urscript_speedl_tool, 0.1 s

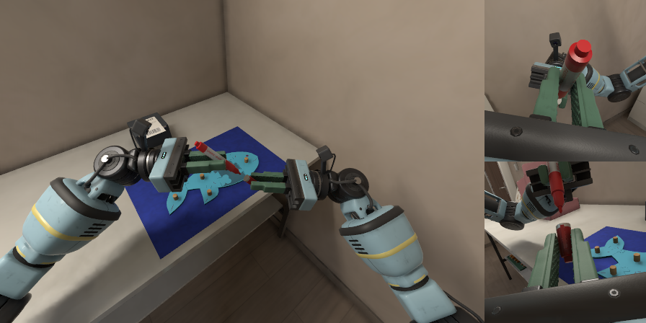R 32 351 279, -100 -8 0, 0 -1 100, 14. L -46 284 279, 100 -9 -1, -1 1 -100, 14. Base. Head 0 46. Camera 511, 0 72 70, 100 0 0

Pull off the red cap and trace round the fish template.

speedl(in_tool([-0.009, 0.000, -0.027, 0.00, 0.00, 0.00]), a=5) # right
rq_move(254) # right
speedl(in_tool([0.008, 0.000, -0.025, 0.00, 0.00, 0.00]), a=5) # left
rq_move(255) # left
set_base([0.000, 0.000, 0.00])
set_head([0.00, 0.00])
